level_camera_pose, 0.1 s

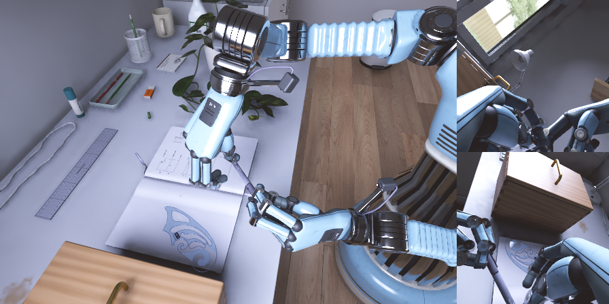R -23 440 379, 34 89 31, -66 45 -60, 28, tips 16 66 127, 25 111 127, 7 111 127, -9 62 70, -21 61 60. L 43 449 318, -65 -2 76, 72 31 62, 0, tips 17 -91 122, 26 -92 127, 6 -92 126, -10 -65 57, -22 -62 51. Camera 1317, -3 73 69, 100 4 0
R494610345534589531434545440028t500500500i500500500m500500500r500500500l500500500 L511612329435498576572531562000t500500500i500500500m500500500r500500500l500500500

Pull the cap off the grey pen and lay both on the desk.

Ri500499500r500501502l501500502 Lt501490495i497507497m500508498l501500500
